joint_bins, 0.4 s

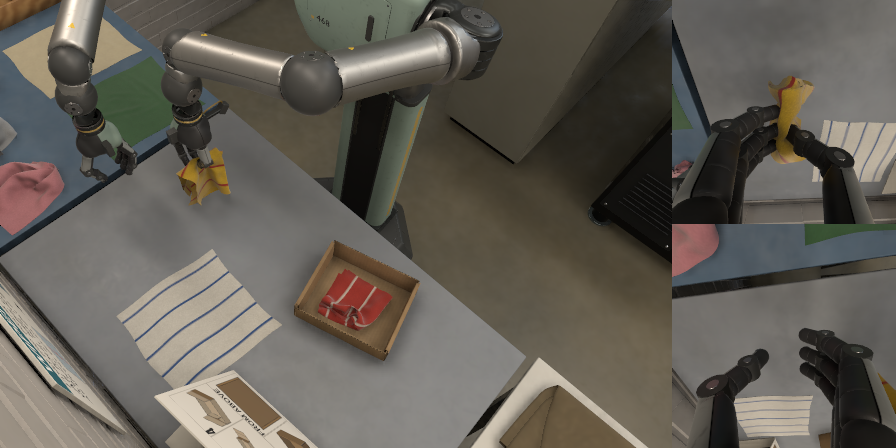R joints 101 42 -120 86 -65 12 -39, 583 -304 128, 1 6 -100, -99 13 0, 35, tips 0 -27 145, 23 26 147, 0 26 146, -23 26 147. L joints 102 -14 -108 80 -72 15 82, 455 -147 177, 0 1 -100, 20 98 1, 0, tips 0 9 143, 23 -13 147, 0 -9 148, -23 -13 147. Torso joints 790. Base. Camera 903 499 1202, -44 -26 -86, -62 78 8

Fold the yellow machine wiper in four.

127 144 134 134 138 138 119 100 128 126 128 128 130 128 128 130 128 128 130 128 135 131 127 132 130 134 96 0 128 128 128 128 128 128 128 128 128 128 128 128 128 128 128 128
